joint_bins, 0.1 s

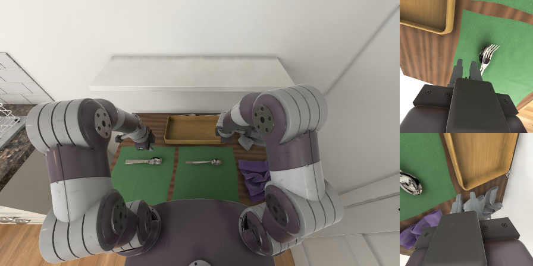R joints -17 8 27 113 -53 19 -21, 454 -128 102, 41 -15 -90, 91 -1 41, 18. L joints 11 -4 45 104 8 24 -107, 406 243 85, 21 -2 -98, -98 -1 -21, 20. Torso joints 663. Base. Head 0 52. Camera 17 1 692, 61 0 -79, 0 -100 0

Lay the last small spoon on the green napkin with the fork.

128 128 128 128 128 128 128 50 115 124 133 128 87 121 180 53 128 128 128 128 128 128
